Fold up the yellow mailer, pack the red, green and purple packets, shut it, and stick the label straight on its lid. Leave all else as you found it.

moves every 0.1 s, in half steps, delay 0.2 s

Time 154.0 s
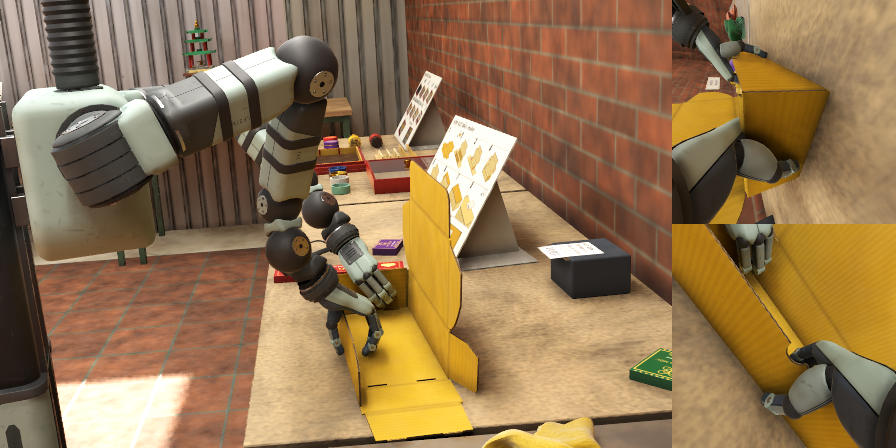C514 R498627560499600500598501521030t513517604i516563605m503556605r490552602e489516538 L510625606554583512484495599009t510469604i518448604m503447604r490449602e444538662

L500506497499502496500
hold
R489526499497500508500
R489526499497500503500
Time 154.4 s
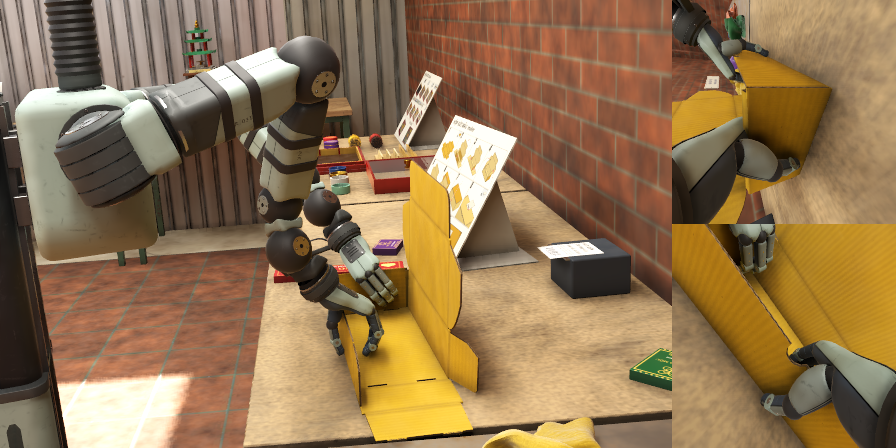C514 R499627560499600500598501521031t513516604i516562605m503556605r490552602e489516539 L511625607554583512484496599008t512468604i518447604m503447604r490448602e444537662

R489524499499498501500
R489524499498498504500
hold
hold
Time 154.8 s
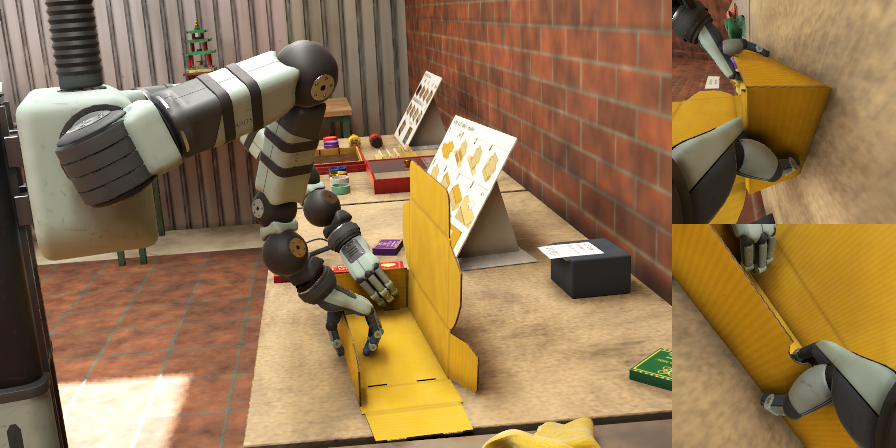C514 R499627560503600500598497522030t513516604i516561605m503555605r490552602e488517541 L511625607554583512484496599008t513468604i518447604m503447604r490448602e444537662

L497516503496506496500
L495522507490510492500t502484494i500503500m500501500
L495528507496506496500t502482493m500501499
L495536507503502497500
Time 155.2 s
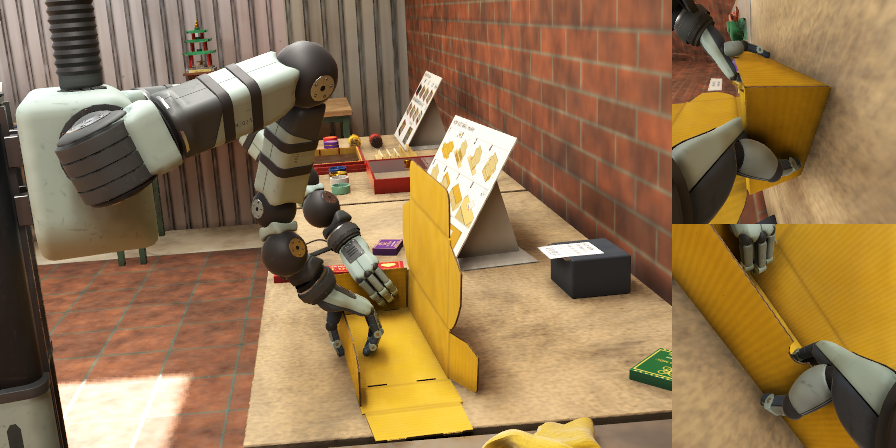C514 R499627560503600500598497521030t513516604i516561605m503555605r490552602e488517542 L511625606556582509486498599010t513469605i518447604m503447605r490448602e444537662

Ri501496500 L495540507503502497500i499503499
L495546507501502499500
R492524500 L495550507501502499500
L495552507503502497500
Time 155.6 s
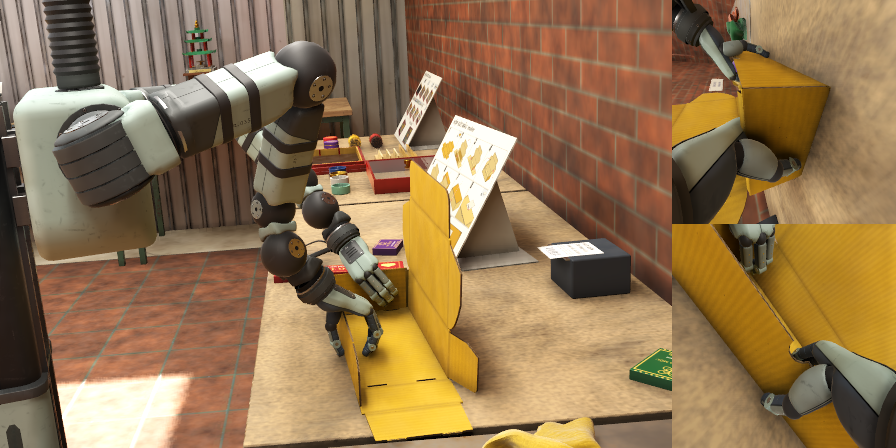C514 R498627560503600500598497522030t513516604i517562605m503556605r490552602e488518542 L511625606556582510485497599009t513469605i517449604m503447604r490448602e444538662

R493526501t500484500i501516500m500523500r500528500
hold
Rt500501500i501500500m500507501r500506499
Rt500506500i502500501m500499501r500495499 L497550508
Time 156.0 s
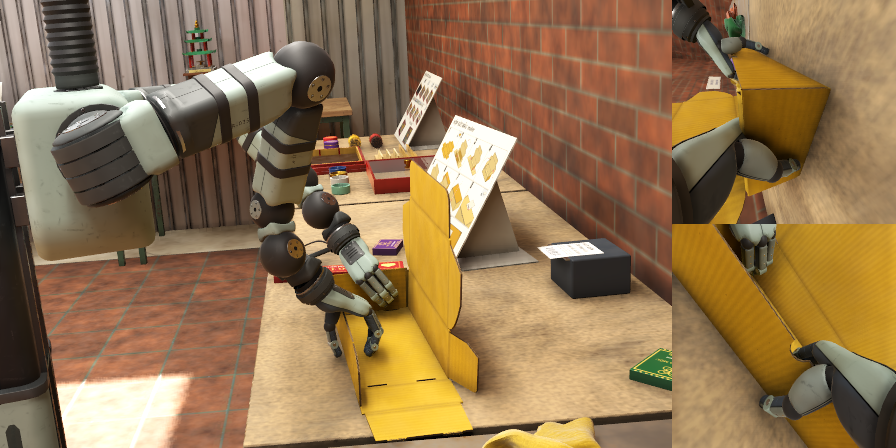C514 R498627559503600500598497522043t513509605i516566605m503564605r489566604e488518542 L511625606555582512484496599009t512469605i517449604m503447604r490448602e444538661

Rt500503500i502503501m500499501r500497499
Rt500495500i502510501m501506501r500506500
Rt500491500i503516501m501511501r500510500
R499524501t500491500i503518500m500514501r500509500
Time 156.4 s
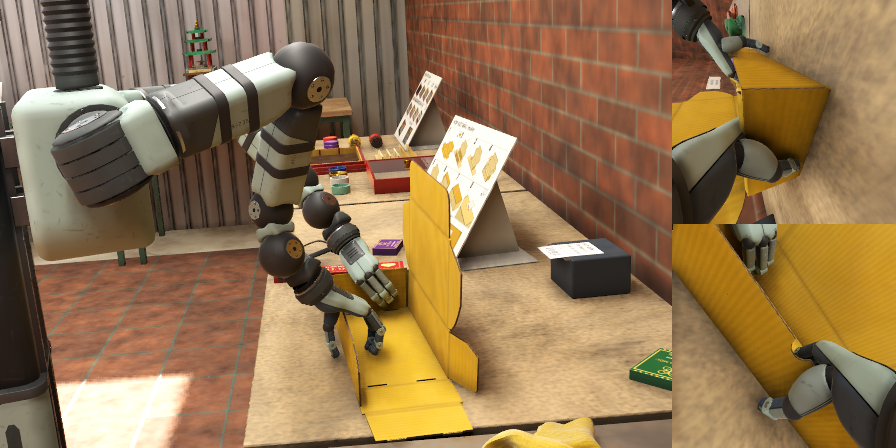C514 R498627559504600500598497522045t513510604i516565604m503569604r489569602e488518542 L511625606555583512484496599009t512469605i517449604m503447604r490448602e445538661

Ri504520500m500514501
R506522503498500513500i504521499m500512501
R507522505496500517500i504522498m500509500
Ri505524496m500499500
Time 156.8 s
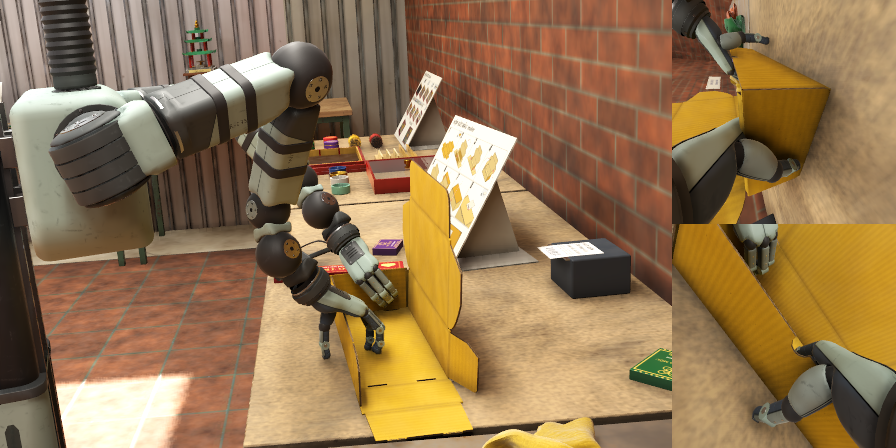C514 R496627559503600500598497522063t513500605i517570606m504582605r489579602e488518542 L511625606555582512484496599009t512469605i517448604m503447604r490448602e445538661

R508526503498500513500i505525494m500494500
Ri505526493
R508524503i504519493m500496500
Ri498495500
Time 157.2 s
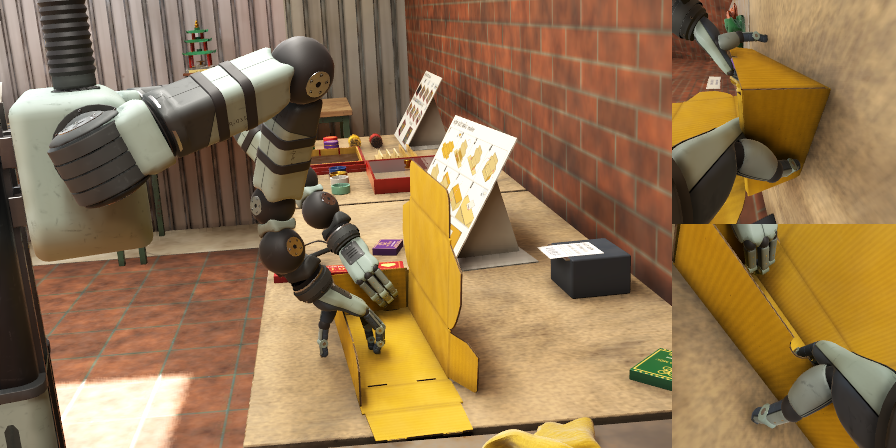C514 R497627559499600500598501522072t513499604i520588605m504581604r489580602e489516539 L511625606555583512484496599009t512469605i517448604m503447604r490448602e445538661

Ri497488502
Ri497487502m500501503 Lt503480492i500503499m500501500
Ri498493501m500501504 L497542508497506494500t505471485i500509497m500504499r500502499
R497522500i499493501 L497532508495510494500t505467482i500511496m500505498
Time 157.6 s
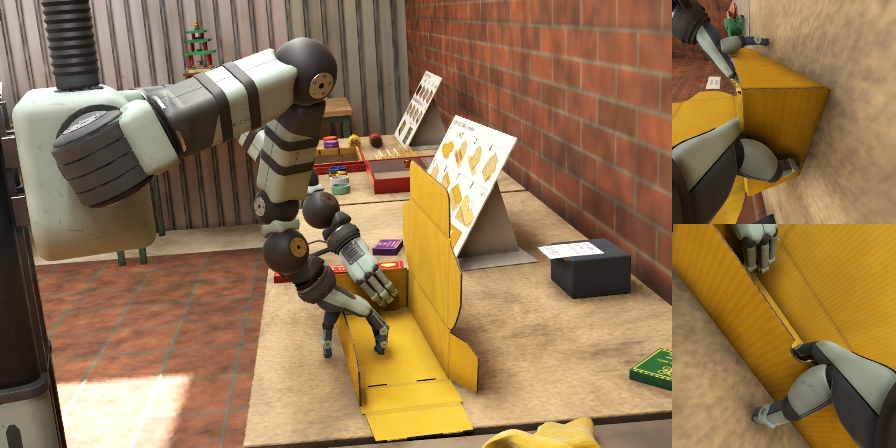C514 R498627560499600500598501522070t513499604i519586604m503579603r489580602e489517540 L511625606555583512484496599009t512469605i517448604m503447604r490448602e445538661

R497524500i499493501m501502504 L497524508492512494500
R496524498498500510500 L497514508490512492500r500502499
Ri499494501m501505504 L497508508486512491500t505467482
Rm501506504 L497504508483514491500
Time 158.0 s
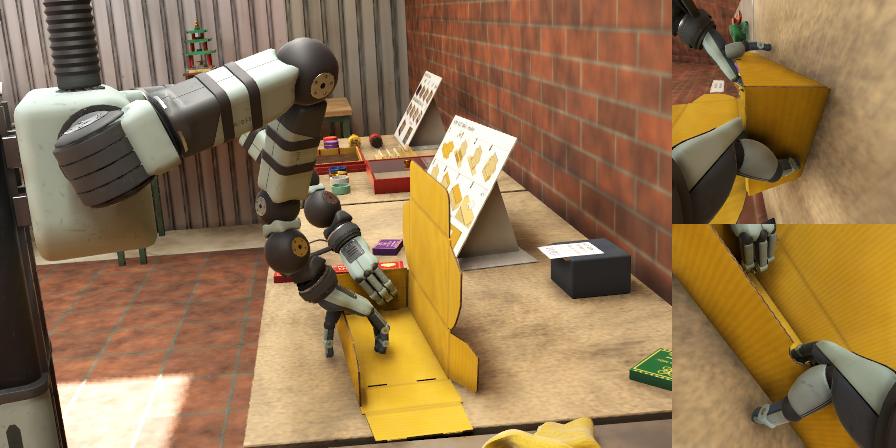C514 R498627560500600500598500522066t513499604i518581605m503575604r489580602e489516540 L511625606555583508487499599006t512469605i517451603m503450603r490450601e444538662

Rm501508504 L498502507485514492500r500501500
R489524497m501509504 L497502506486512494500
R489522497i499496501m501510504 L497502506
Rm501511503 L497502506t502467481
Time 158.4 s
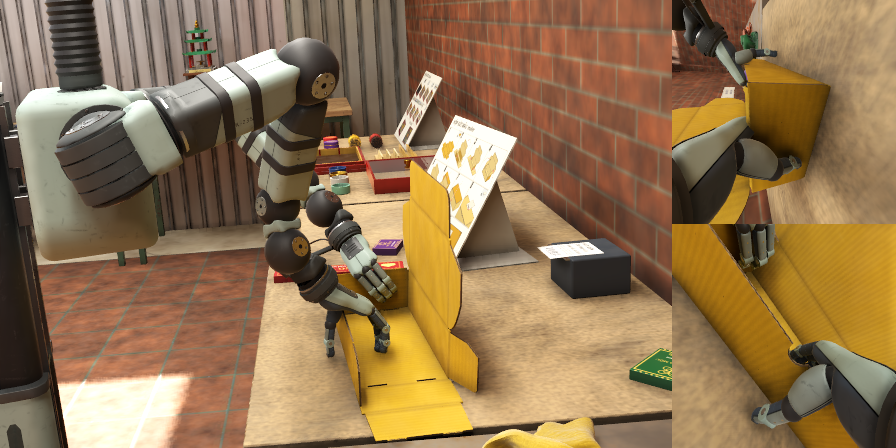C514 R499627560500600500598500522065t513499604i518579605m503574604r489580602e489516540 L511624607557582500492506600005t514468605i517451603m503450603r490450601e442538664

Rm500512502 Lt501467481
Ri500499500
Ri500499500m500513502
R493522498i500499500m500513502
Ri500500499m500514502
Rm500515502 L497506503496504496500t500468482
Ri500501500 L497512503500502497500
Ri500502500m500516501 L497518503503502497500
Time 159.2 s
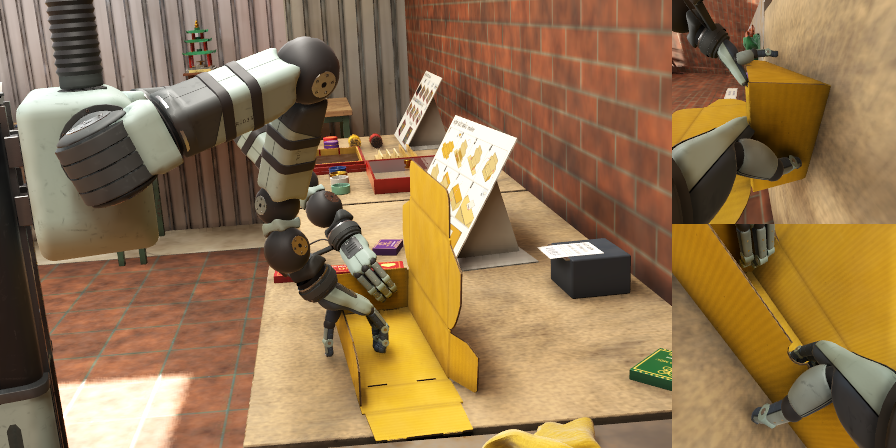C514 R498627560500600499598501522065t513499604i517577606m504576605r489580602e489516540 L511624607557582497493508599005t515468605i517451603m503450603r490450601e441539664

L497524503506500497500e496518501
Rm500515501 L497530503509496498500t500469482e500520500
Rm500515501 L496534501509496498500
L497538500509496498500t504469482
